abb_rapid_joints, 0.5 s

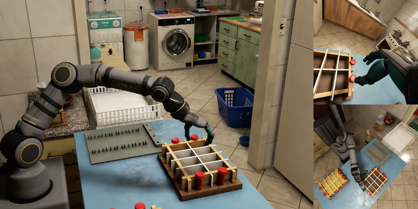R joints -30 40 -65 81 47 44 1, 612 -119 210, 11 15 -98, 80 -60 0, 51, tips 13 8 105, 20 71 105, 5 72 105. Torso joints 578. Base. Camera 190 -1015 752, 28 88 -39, 95 -31 -2
MoveAbsJ [-30.5,40.0,-65.1,80.7,46.7,44.5,1.1], vmax, fine, tool0;
g_MoveTo 51.0;
Set_thumb [12.8,7.8,104.6];
Set_index [20.0,71.2,105.4];
Set_middle [5.0,71.5,105.0];
Set_torso [577.8];
Set_base [0.0,0.0,0.0];

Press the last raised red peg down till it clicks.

Stop;
